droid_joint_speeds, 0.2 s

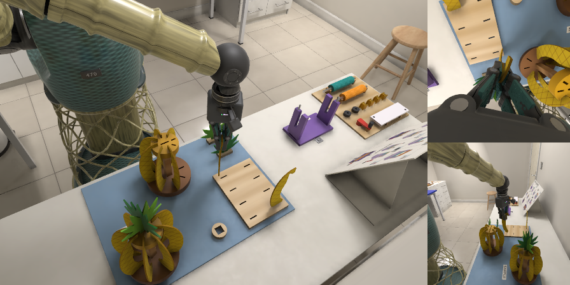R joints 131 -6 61 95 134 62 100, 588 285 168, 1 0 -100, -37 -93 -1, 2. Torso joints 533. Camera 1047 52 760, -59 27 -76, 36 93 5

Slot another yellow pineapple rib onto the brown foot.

[0.38, -0.05, -0.26, 0.33, 0.38, -0.37, 1.51, 1.00, -0.001]
